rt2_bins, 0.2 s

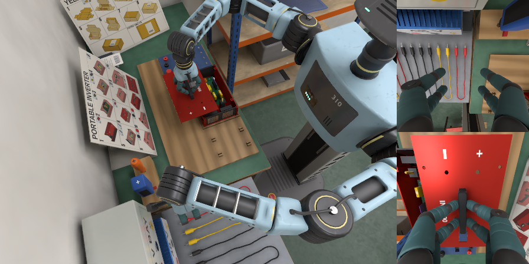R 457 -309 144, 0 0 -100, 100 2 0, 8, tips 19 -12 130, 19 12 130, -19 12 129, -19 -12 130. L 602 116 182, 0 0 -100, 2 -100 0, 60, tips 19 38 131, 19 -38 131, -19 -38 131, -19 37 131. Base. Camera 563 249 896, -9 -43 -90, -94 33 -6

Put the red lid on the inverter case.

0 117 128 127 128 128 128 255 128 128 128 128 128 128 128 128 128 128 128 128 128 128 128 128 128 128 118 128 128 128 128 128 128 128 128 128 128 128 128 128 128 128
